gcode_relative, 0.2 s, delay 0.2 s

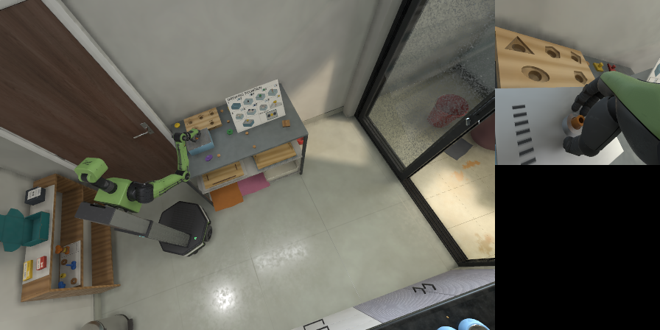R 619 -253 955, 3 -6 -100, 97 -24 5, 42, tips 15 18 124, 24 75 126, 6 75 125, -10 40 63. Base. Camera -193 -1074 2447, 38 22 -90, 20 -97 -16

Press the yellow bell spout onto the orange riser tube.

G91 G1 X0.5 Y1.6 Z16.0 A-0.3 B0.0 C0.5 S54.1
M100 (thumb) -0.1 -7.9 0.6
M100 (index) 0.0 8.0 0.0
M100 (middle) 0.0 7.8 0.0
